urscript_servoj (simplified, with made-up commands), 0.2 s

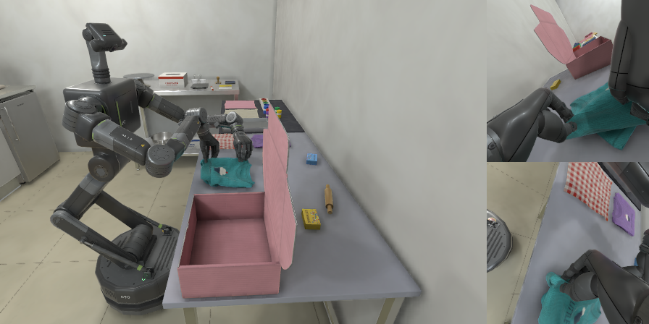R joints 65 13 -68 99 52 -97 0, 431 2 75, 3 -47 -88, 35 83 -43, 1, tips 15 36 126, 22 53 126, 1 51 126, -13 47 121, -28 49 110. L joints 54 18 -40 68 83 -60 -41, 590 16 76, 4 -38 -93, -42 83 -36, 1, tips 17 -34 125, 21 -51 126, 7 -49 125, -13 -48 122, -28 -49 109. Torso joints 278. Base. Camera 662 -1091 635, -5 89 -46, 100 5 0
right: servoj([1.1338, 0.2233, -1.1806, 1.7254, 0.9121, -1.6934, 0.0049])
right: rq_move(252)
right: set_thumb([0.015, 0.036, 0.126])
right: set_index([0.022, 0.053, 0.126])
right: set_middle([0.001, 0.051, 0.126])
right: set_ring([-0.013, 0.047, 0.121])
right: set_little([-0.028, 0.049, 0.110])
left: servoj([0.9370, 0.3083, -0.6956, 1.1955, 1.4448, -1.0477, -0.7202])
left: rq_move(252)
left: set_thumb([0.017, -0.034, 0.125])
left: set_index([0.021, -0.051, 0.126])
left: set_middle([0.007, -0.049, 0.125])
left: set_ring([-0.013, -0.048, 0.122])
left: set_little([-0.028, -0.049, 0.109])
set_torso([0.278])
set_base([0.000, 0.000, 0.0000])

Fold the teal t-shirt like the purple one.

right: servoj([1.1381, 0.0971, -1.2606, 1.6114, 0.8409, -1.7048, 0.0347])
right: rq_move(255)
right: set_thumb([0.021, 0.082, 0.099])
right: set_index([0.018, 0.026, 0.113])
right: set_middle([0.005, 0.039, 0.118])
right: set_ring([-0.012, 0.042, 0.119])
left: servoj([0.8942, 0.3569, -0.6655, 1.1848, 1.4857, -1.0659, -0.7999])
left: rq_move(255)
left: set_thumb([0.021, -0.077, 0.102])
left: set_index([0.018, -0.025, 0.113])
left: set_middle([0.005, -0.037, 0.118])
left: set_ring([-0.013, -0.047, 0.122])
set_base([0.000, 0.000, 0.0001])
